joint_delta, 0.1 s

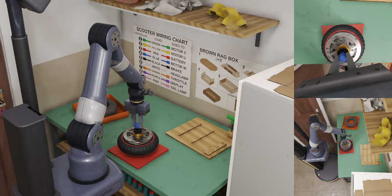R joints -16 30 105 0 44 0, 419 104 153, 1 1 -100, 27 -96 0, 23. Torso joints 552. Base. Camera -595 -1011 1060, 62 64 -45, 72 -70 -1

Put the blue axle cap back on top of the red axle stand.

R500507503500490500477 B500500500
